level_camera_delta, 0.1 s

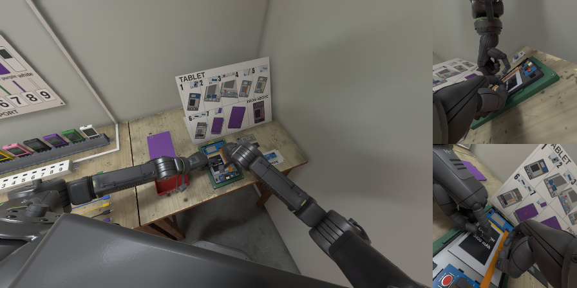R 42 614 362, -2 100 4, -36 -5 93, 3, tips 15 28 91, 15 51 92, 6 36 62, -8 33 56, -18 32 50. L -40 639 334, 30 93 20, -78 36 -52, 0, tips 27 -66 79, 24 -92 102, 5 -34 53, -8 -31 49, -19 -31 46. Base. Head 13 54. Camera 642, 0 81 58, 100 0 0

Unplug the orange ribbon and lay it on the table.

R500512500500500500499t500501500i500499500m500500500r500500499l500500500 L498508500498500504500t500500500i498520504m500500500r500500501l500500500 B500500500
